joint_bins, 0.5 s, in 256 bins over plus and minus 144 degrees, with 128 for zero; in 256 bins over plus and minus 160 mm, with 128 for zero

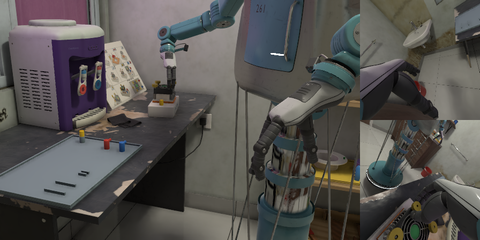R joints -34 53 39 57 100 -92 -125, 126 -614 841, 1 0 -100, 39 92 1, 27, tips 15 26 124, 24 67 125, 6 68 126. L joints -21 56 3 134 29 -64 38, 350 340 921, 0 0 -100, -100 0 0, 96, tips 15 12 123, 21 -106 124, 4 -106 125. Torso joints 380. Base. Camera 740 742 1163, -42 -86 -31, -90 43 2

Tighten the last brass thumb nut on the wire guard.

137 136 109 131 117 120 98 69 128 128 128 128 128 128 128 128 128 128 128 128 128 128 128 128 255 128 128 128 128 128 128 128 128 128 128 128 128 128
